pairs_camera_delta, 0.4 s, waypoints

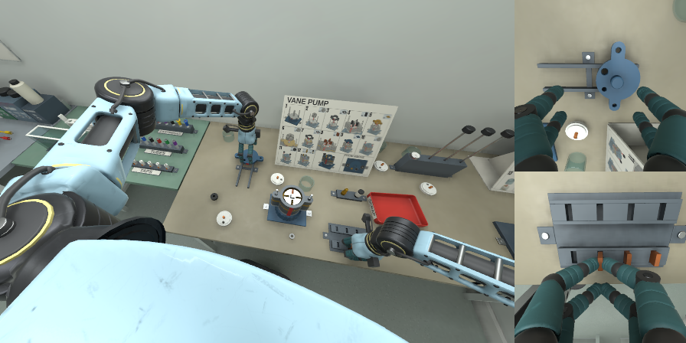R 319 267 573, 0 54 84, 99 14 -9, 0, tips 19 -8 130, 19 8 131, -19 6 130, -19 -4 130. L -36 -87 727, 0 55 84, 17 -83 54, 88, tips 18 52 131, 19 -52 131, -19 -53 131, -19 52 131. Base. Head 21 57. Camera 1445, 0 -55 -84

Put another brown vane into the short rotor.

R: position x=-105 y=-110 z=-54 rotation rx=+0.0 ry=-0.1 rz=+0.0 thumb thumb_x=+0 thumb_y=+16 thumb_z=-8 index index_x=+0 index_y=-24 index_z=-13 middle middle_x=+0 middle_y=-21 middle_z=-12 ring ring_x=+0 ring_y=+21 ring_z=-13 | L: position x=+0 y=+0 z=+0 grip=-1 index index_x=+0 index_y=+0 index_z=+0 middle middle_x=+0 middle_y=+0 middle_z=+0 ring ring_x=+0 ring_y=+0 ring_z=+0 | base forward=+0 left=+0 turn_left=+0.0
